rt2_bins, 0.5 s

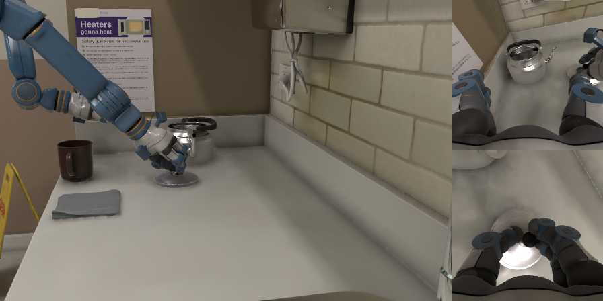R 716 -160 944, 65 16 -74, 59 -72 37, 11, tips 0 -18 114, 15 10 113, -17 21 118. L 577 11 1045, 97 6 -24, 3 -99 -12, 115, tips 0 72 115, 15 -71 117, -16 -71 117. Camera 615 -1250 1261, 20 95 -25, 98 -20 0

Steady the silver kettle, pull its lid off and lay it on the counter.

0 128 128 128 128 128 128 174 128 116 129 128 139 131 129 132 128 128 128 128 128 128 128 0 128 128 128 128 128 128 128 128 128
